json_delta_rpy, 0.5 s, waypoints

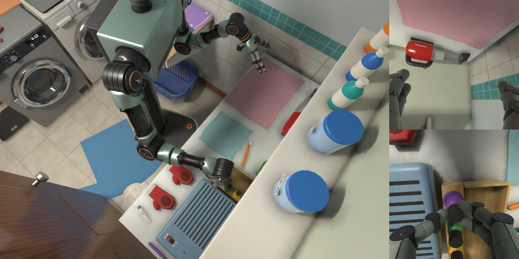R 496 -359 951, 7 1 -100, 34 94 4, 13, tips 0 -16 145, 12 15 146, -12 15 145. L 520 241 1146, 77 0 -64, -1 100 0, 126, tips 0 75 145, 12 -74 147, -12 -74 147. Base. Camera 433 -559 2033, -12 35 -93, 94 33 0

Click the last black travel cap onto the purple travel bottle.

{"right": {"position": {"x": -0.8, "y": -0.1, "z": -8.5}, "rotation": {"roll": 0.1, "pitch": 0.2, "yaw": 0.0}, "grip": 0.00, "thumb": {"thumb_x": 0.0, "thumb_y": 17.4, "thumb_z": -7.8}, "index": {"index_x": 0.0, "index_y": -16.0, "index_z": -7.0}, "middle": {"middle_x": 0.0, "middle_y": -11.5, "middle_z": -4.9}}, "left": {"position": {"x": 0.6, "y": -0.3, "z": -0.1}}, "base": {"forward": 0.0, "left": -0.1, "turn_left": 0.0}}
